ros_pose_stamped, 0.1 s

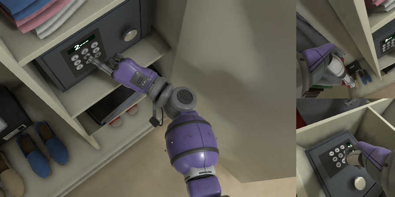R 577 -304 836, 87 2 -50, 42 50 75, 0, tips 33 78 95, 28 107 124, 5 40 64, -10 37 59. L 535 -9 1062, 0 0 -100, -100 0 0, 96, tips 15 12 123, 21 -106 124, 4 -106 125, -13 -107 122. Camera 246 -176 1620, 23 -18 -96, -61 -80 0
right_pose: {position: {x: 0.5774, y: -0.3043, z: 0.8362}, orientation: {x: 0.428, y: 0.753, z: 0.257, w: 0.429}}
right_gripper: {position: 0.0000}
right_thumb: {thumb_x: 0.0325, thumb_y: 0.0784, thumb_z: 0.0947}
right_index: {index_x: 0.0281, index_y: 0.1065, index_z: 0.1239}
right_middle: {middle_x: 0.0052, middle_y: 0.0401, middle_z: 0.0639}
right_ring: {ring_x: -0.0102, ring_y: 0.0374, ring_z: 0.0588}
left_pose: {position: {x: 0.5348, y: -0.0088, z: 1.0615}, orientation: {x: 0.707, y: -0.707, z: 0.000, w: 0.000}}
left_gripper: {position: 0.0960}
left_thumb: {thumb_x: 0.0151, thumb_y: 0.0120, thumb_z: 0.1231}
left_index: {index_x: 0.0211, index_y: -0.1057, index_z: 0.1242}
left_middle: {middle_x: 0.0040, middle_y: -0.1062, middle_z: 0.1253}
left_ring: {ring_x: -0.0125, ring_y: -0.1069, ring_z: 0.1216}

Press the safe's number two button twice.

right_pose: {position: {x: 0.5890, y: -0.3041, z: 0.8361}, orientation: {x: 0.428, y: 0.753, z: 0.257, w: 0.429}}
right_thumb: {thumb_x: 0.0331, thumb_y: 0.0782, thumb_z: 0.0946}
right_index: {index_x: 0.0289, index_y: 0.1100, index_z: 0.1218}
right_middle: {middle_x: 0.0052, middle_y: 0.0401, middle_z: 0.0638}
right_ring: {ring_x: -0.0103, ring_y: 0.0374, ring_z: 0.0587}
left_pose: {position: {x: 0.5347, y: -0.0087, z: 1.0615}, orientation: {x: 0.707, y: -0.707, z: 0.000, w: 0.000}}
